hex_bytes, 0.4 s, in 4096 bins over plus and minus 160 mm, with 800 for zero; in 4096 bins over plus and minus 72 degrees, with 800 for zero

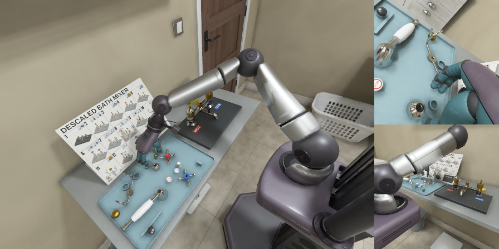R -199 602 415, 0 100 0, -72 0 -69, 46, tips 15 16 125, 24 77 126, 6 78 126, -10 40 65, -21 39 59. Base. Camera 1504, -6 71 71, 100 9 0

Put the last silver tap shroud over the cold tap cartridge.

7FA7FDA758037F580083D800800800800800800800800800800800800800800800800800800
